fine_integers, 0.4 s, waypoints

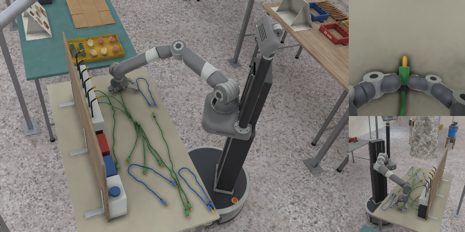R 740 -183 807, 7 -37 -93, -87 -47 12, 7, tips 0 -20 157, 30 97 175, 0 10 161, -30 110 168. Base. Camera 231 1498 2454, 5 -68 -73, -98 -17 9
74000,-18264,80716,24470,-14152,3610,690,0,-2032,15726,3034,9725,17516,0,988,16063,-3034,11002,16842,0,0,0

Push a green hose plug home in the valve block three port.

73952,-18279,82373,24466,-13994,3957,0,0,-148,14622,3034,9497,17596,0,-1984,13787,-3034,10133,17372,0,0,4
